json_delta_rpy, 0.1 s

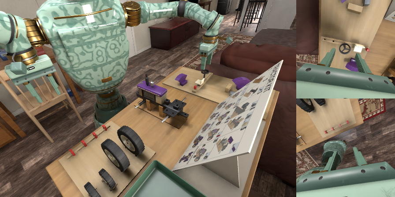R 386 -241 232, 1 1 -100, 17 -99 0, 47. L 417 483 124, 0 0 -100, 33 -94 0, 62. Base. Camera 917 -126 498, -71 34 -61, 50 86 -9

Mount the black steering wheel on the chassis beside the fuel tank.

{"left": {"position": {"x": 0.3, "y": 0.3, "z": -0.4}}}
